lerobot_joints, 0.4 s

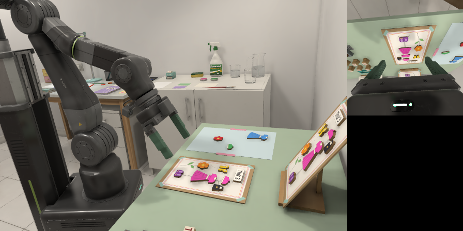R joints 15 -8 119 -4 39 8, 352 -154 100, 48 -17 -86, 34 94 0, 110. Torso joints 245. Base. Camera 414 -759 391, -10 94 -33, 99 7 -10
{"j1.pos": 14.6, "j2.pos": -8.3, "j3.pos": 119.0, "j4.pos": -4.3, "j5.pos": 39.0, "j6.pos": 7.9, "grip.pos": 100, "t1.pos": 245.0, "forward.pos": 0.0, "left.pos": 0.0, "turn_left.pos": 0.0}

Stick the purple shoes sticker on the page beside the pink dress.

{"done": true}
